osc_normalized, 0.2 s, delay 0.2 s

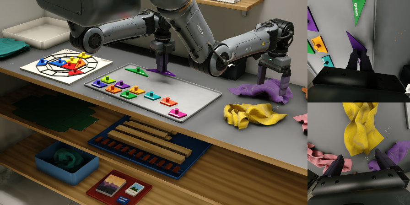R 607 -236 124, 0 0 -100, 15 99 0, 94. L 505 234 70, 0 0 -100, 100 -9 0, 13. Base. Camera -629 -980 768, 59 66 -46, 75 -66 2

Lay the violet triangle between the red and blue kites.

[0.000, 0.000, 0.000, 0.000, 0.000, 0.000, -1.00, -0.086, 0.119, 0.002, 0.003, 0.016, 0.234, 1.00, 0.000, 0.000, 0.000]
